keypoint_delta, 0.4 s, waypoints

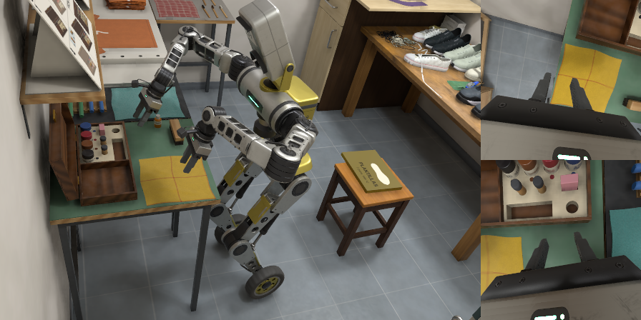R -258 1069 1426, -43 87 -22, -46 0 89, 50. L -43 980 1086, -36 93 -12, -31 0 95, 38. Base. Camera 1965, 9 65 76, 99 -14 0

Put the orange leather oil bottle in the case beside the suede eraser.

R564510594505503501504502501 L500500500 B500500500
